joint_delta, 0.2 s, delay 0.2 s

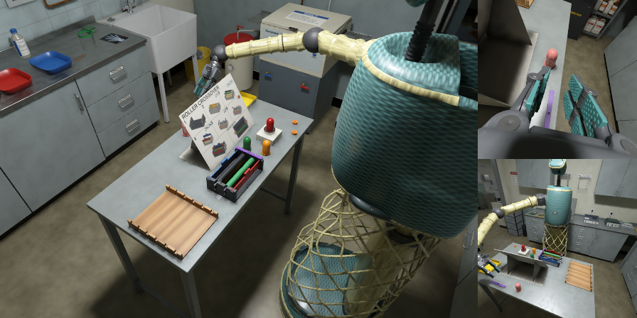R joints 72 47 94 64 135 59 -82, 926 -306 161, 16 75 -64, 98 -21 0, 34. Torso joints 845. Base. Camera 134 951 1105, 30 -65 -70, -91 -42 0

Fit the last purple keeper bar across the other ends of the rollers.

R454448512383517544396500 B500500500
